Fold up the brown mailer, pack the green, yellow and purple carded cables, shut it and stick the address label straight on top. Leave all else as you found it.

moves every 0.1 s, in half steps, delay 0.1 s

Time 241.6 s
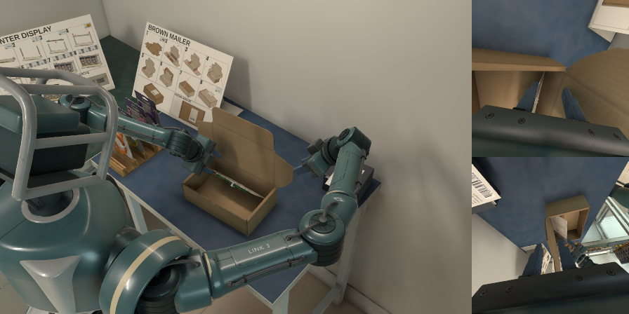C546 R536735464452579538439501421029e534684375 L472769501534584543550446567047e383702493

L479532471487500511500
R500500500 L481532472484500512500
L483534476482500514500
L484536478482500514500
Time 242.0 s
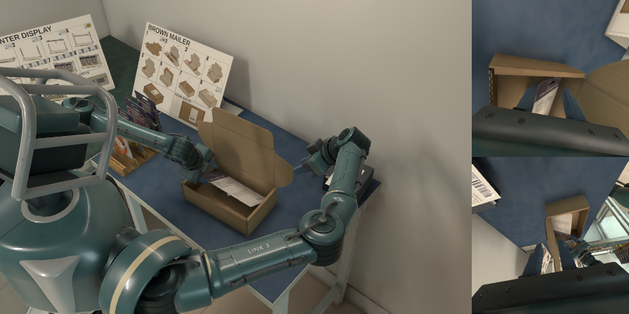C546 R536735464452579538439501421029e534684375 L468776496525590534554457572047e384704492

L486536482482500512500
L489536487482500512500
L493534489485500510500
L493518491489500509500e508498499
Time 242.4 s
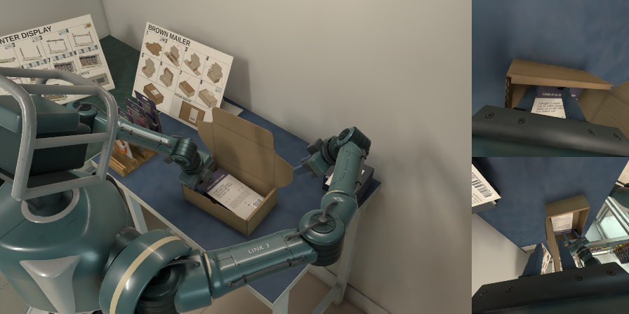C546 R536735464452579538439501421029e534684375 L465783492517596523557471577047e385706491

L493494491491500507500
L495482493
L496490496498500502500
hold
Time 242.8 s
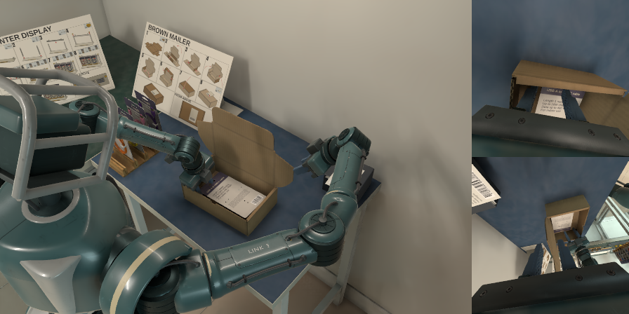C546 R536735464452579538439501421029e534684375 L464783491513598517559479578047e386705491

hold
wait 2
L500498500
hold
hold
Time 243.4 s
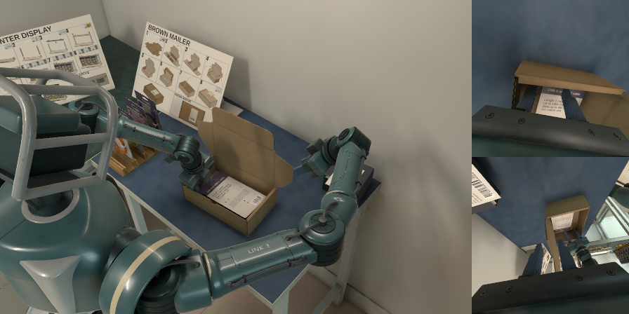C546 R536735464452579538439501421029e534684375 L464783490512598517559479578047e386705491

hold
L496446500500500500496
L488394499502500502492
L473382507505500509500
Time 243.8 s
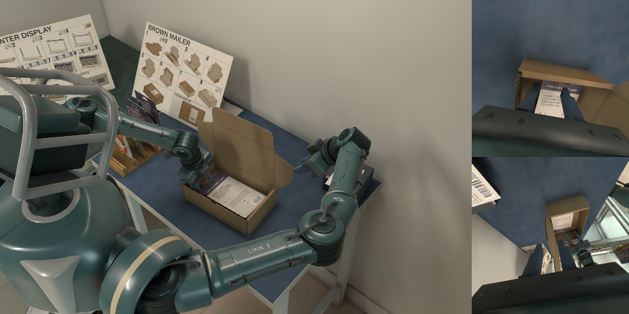C546 R536735464452579538439501421029e534684375 L463771490512598517559479578039e384700493

L455396519506500517496
L435412539511500525500e476436513
L417424555516500534495
L403434567521500541500
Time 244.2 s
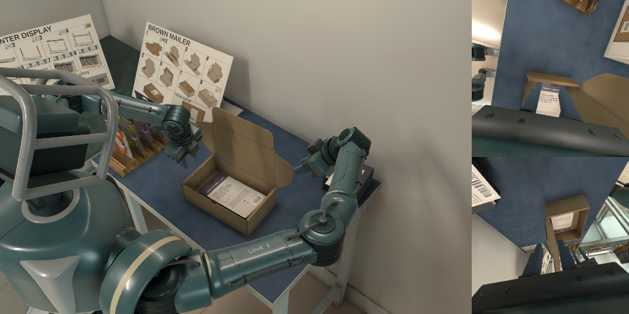C546 R536735464452579538439501421029e534684375 L452753496498597524561482577031e380690496

L397440572523500545496
L394440576523500547500
L395440574523500547500e478450499
Re500496498 L401452571519498541500e478438497
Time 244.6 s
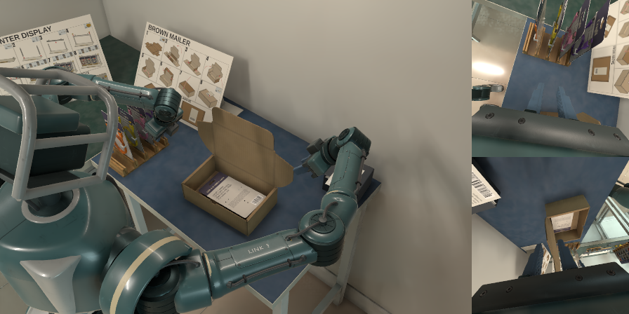C546 R536735464452579538439501421029e534684375 L427739514465584541567492574026e373678497

L412466566516498534500e476456497
L424490560513500526500e472484499
L440512549510500517500e476502499
L466512528
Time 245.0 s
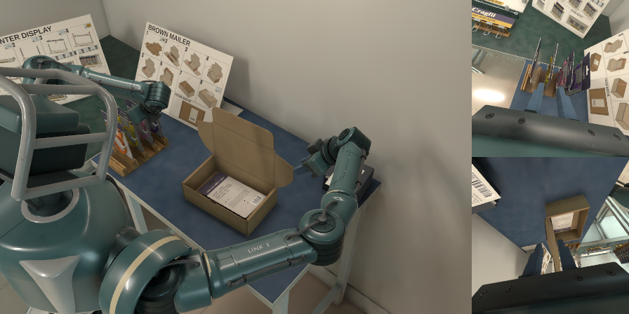C546 R536735464452579538439501421029e534683375 L412735525450573548567497574026e368672496

L489504509502500502500
hold
hold
L488514513
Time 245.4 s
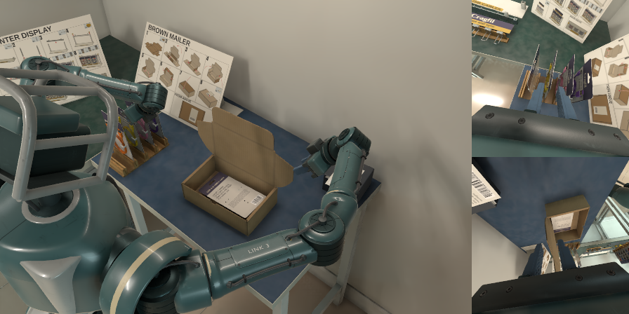C546 R536735464452579538439501421029e534684375 L409736528449571549567498574026e366673496

L477528523500500500490
L475530523
L482524516500500500484
L489514511
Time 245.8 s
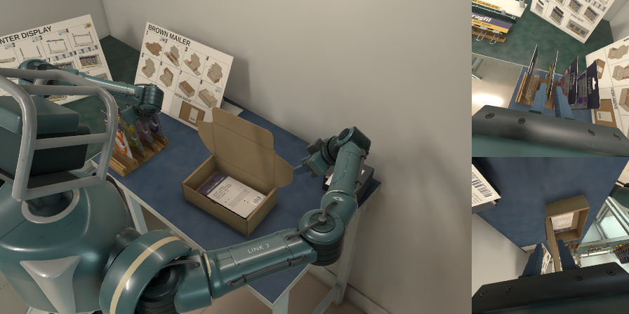C546 R536735464452579538439501421029e534684375 L405742532449571548567498574012e364675496

L495508507500500500491
L498504504
L498496500
L500472496498500498500
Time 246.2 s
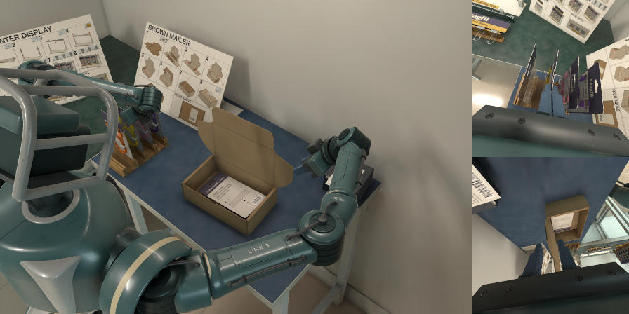C546 R536735464452579538439501421029e534684375 L404743533449571549567498574000e363676496

L505444493497500494500
L514440484491500487500
L523452477484500480500
L536466466475502469500
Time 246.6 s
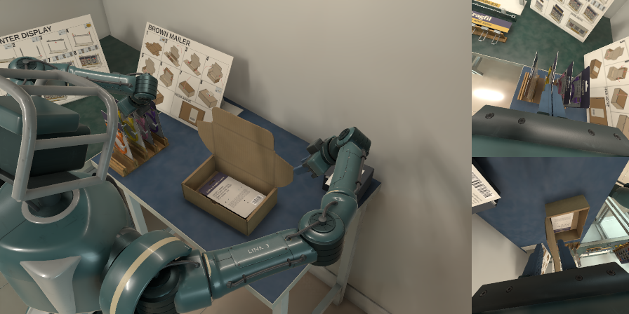C546 R536735464452579538439501421029e534684375 L406733530455577545567496574000e359672495

L545476457470502460500
L550484454469502456500e467492492
L552486452467504456500
L552486450465504454500
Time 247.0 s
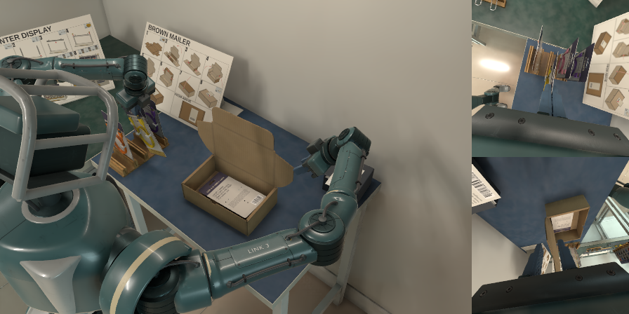C546 R536735464452579538439501421029e534684375 L416728521481595527567492574000e353670494

L552488450465502454500
L554488450465502454500
L554488450465504454500
L552490452465504454500
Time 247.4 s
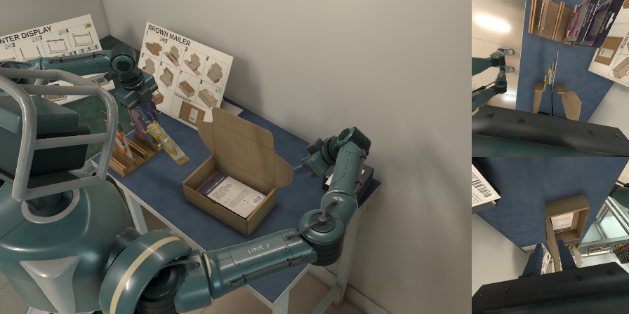C546 R536735464452579538439501421029e534684375 L429724509520598498565488575000e345674492

L548492455467502456500
L530496471479500473500
L509500491493500491500
hold
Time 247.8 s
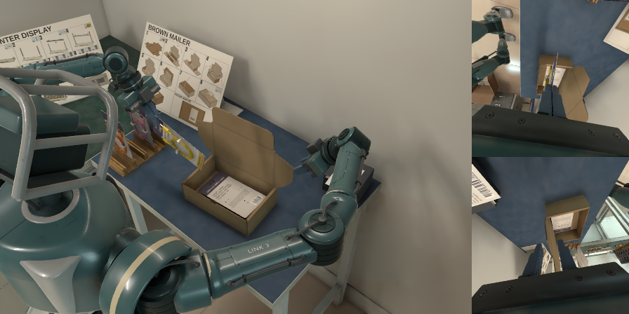C546 R536735464452579538439501421029e534684375 L436723502540590483563487577000e342678491

hold
L500500500
hold
L527514491499502492500e508498503
L571540478497502477500
L600558472496502469500
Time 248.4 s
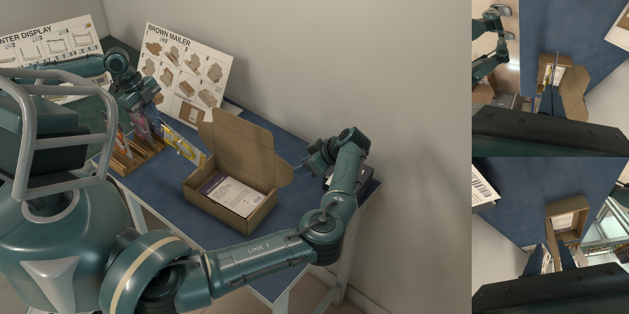C546 R536735464452579538439501421029e534684375 L438724502542589482563486576000e343678491

L610562469494502465500
L602562472496502465500
L587566478502502468500
L565572494509502471500e534546502
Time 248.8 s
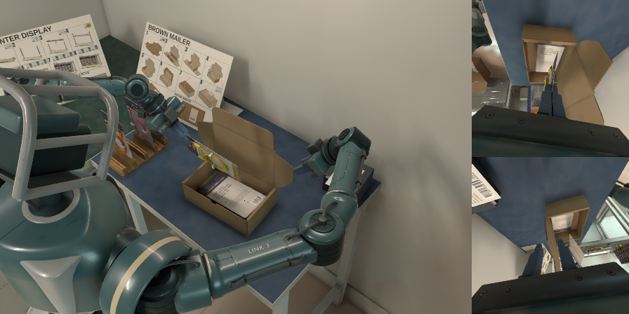C546 R536735464452579538439501421029e534684375 L460738495561576478560474576000e353687495

L537580510517500476500
L516582520520500480500
L508576519520500482500
L506564515516498488500
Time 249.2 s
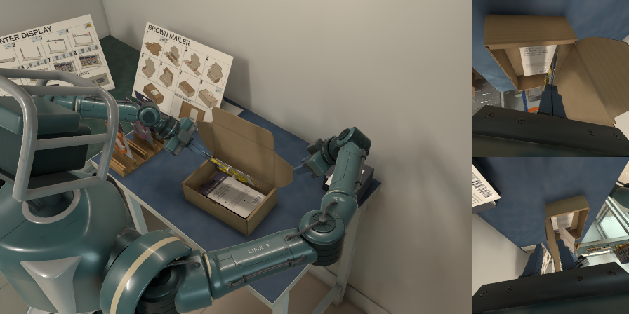C546 R536735464452579538439501421029e534684375 L470754496574565484554456571000e358698494

L503548510511498493500
L502532504507500495500
L502518502
L500508502500500500510
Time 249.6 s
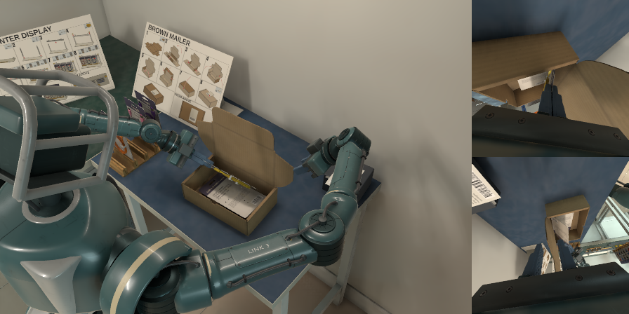C546 R536735464452579538439501421029e534684375 L471765498579561490551446567000e358705492

L500504500500500502508
hold
L500500500
L500500502504496504540
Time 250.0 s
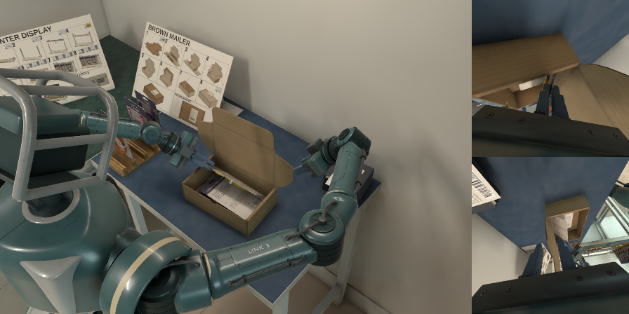C546 R536735464452579538439501421029e534684375 L471766498578561490551446567007e359705492

L503500506511490511500
L505498509516486516500e528452515
L505496509519480522500e529470509
L505494511521476527500
